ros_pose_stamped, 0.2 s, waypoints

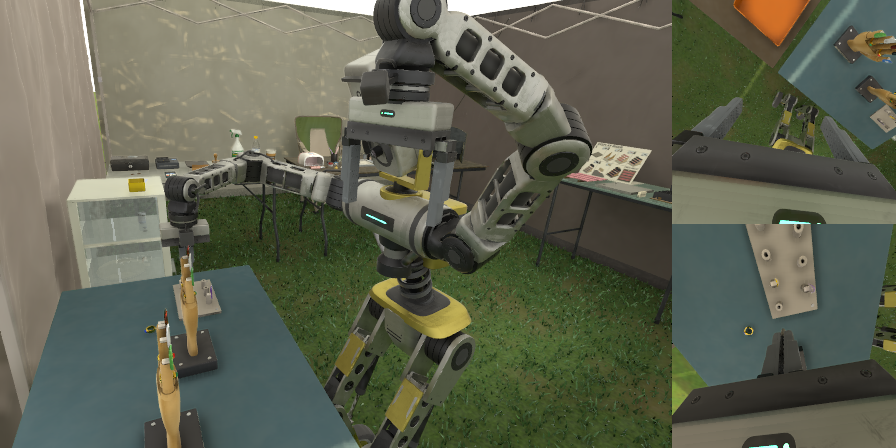R 481 -293 145, 0 0 -100, -99 15 0, 3. L 390 330 478, 0 0 -100, 28 -96 0, 110. Base. Camera 716 672 612, -55 -76 -33, -82 57 5
right_pose: {position: {x: 0.4808, y: -0.2926, z: 0.1454}, orientation: {x: -0.651, y: 0.759, z: 0.001, w: 0.001}}
right_gripper: {position: 0.0031}
left_pose: {position: {x: 0.3897, y: 0.3297, z: 0.4779}, orientation: {x: 0.990, y: 0.140, z: 0.001, w: 0.000}}
left_gripper: {position: 0.1100}
base: {forward: 0.0000, left: 0.0000, turn_left: 0.000}

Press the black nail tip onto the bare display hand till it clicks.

right_pose: {position: {x: 0.4866, y: -0.2673, z: 0.1906}, orientation: {x: -0.652, y: 0.759, z: 0.001, w: 0.000}}
right_gripper: {position: 0.0000}
left_pose: {position: {x: 0.3894, y: 0.3301, z: 0.4778}, orientation: {x: 0.990, y: 0.141, z: 0.002, w: 0.001}}
base: {forward: -0.0001, left: 0.0000, turn_left: 0.000}
